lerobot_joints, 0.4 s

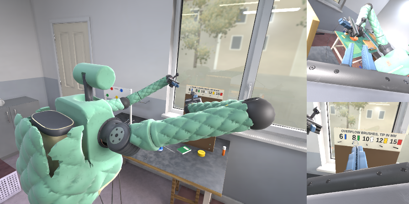R joints -41 120 37 129 -22 -50 -71, 788 -279 533, 95 26 19, 20 -93 31, 1. L joints 79 13 -47 63 -36 94 -38, 856 -68 574, -62 -78 -10, -74 54 40, 20. Torso joints 711. Base. Camera -367 -733 856, 76 57 -30, 61 -79 4
{"right_j1.pos": -41.0, "right_j2.pos": 119.8, "right_j3.pos": 37.2, "right_j4.pos": 128.8, "right_j5.pos": -21.8, "right_j6.pos": -50.1, "right_j7.pos": -70.6, "right_grip.pos": 1, "left_j1.pos": 78.6, "left_j2.pos": 13.4, "left_j3.pos": -46.8, "left_j4.pos": 63.1, "left_j5.pos": -35.9, "left_j6.pos": 94.3, "left_j7.pos": -38.0, "left_grip.pos": 19, "t1.pos": 711.2, "forward.pos": 0.0, "left.pos": 0.0, "turn_left.pos": 0.0}

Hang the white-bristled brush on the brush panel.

{"right_j1.pos": -42.3, "right_j2.pos": 120.7, "right_j3.pos": 34.8, "right_j4.pos": 125.9, "right_j5.pos": -27.6, "right_j6.pos": -53.8, "right_j7.pos": -78.4, "right_grip.pos": 0, "left_j1.pos": 78.6, "left_j2.pos": 13.4, "left_j3.pos": -46.8, "left_j4.pos": 63.2, "left_j5.pos": -35.9, "left_j6.pos": 94.3, "left_j7.pos": -37.9, "left_grip.pos": 19, "t1.pos": 710.8, "forward.pos": 0.0, "left.pos": 0.0, "turn_left.pos": 0.0}
